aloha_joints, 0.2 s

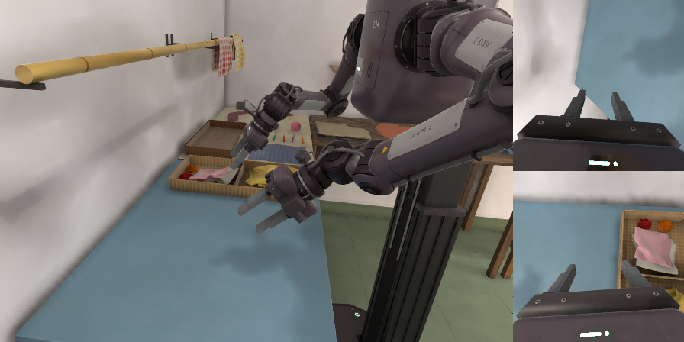R joints 4 39 -33 125 -36 -72 80, 447 -127 167, 58 4 -81, 7 -100 0, 86. L joints 76 82 -141 139 37 -47 -17, 385 241 188, 75 -5 -66, -66 -11 -74, 49. Torso joints 825. Base. Camera 395 817 547, -2 -91 -40, -100 -1 6
[1.329, 1.436, -2.466, 2.427, 0.642, -0.826, -0.300, 0.44, 0.063, 0.673, -0.578, 2.178, -0.623, -1.259, 1.397, 0.78, 0.825, 0.000, 0.000, 0.000]

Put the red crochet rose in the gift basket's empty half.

[1.329, 1.436, -2.465, 2.427, 0.641, -0.826, -0.299, 0.44, 0.149, 0.740, -0.773, 2.225, -0.483, -1.285, 1.403, 0.81, 0.825, 0.000, 0.000, 0.001]
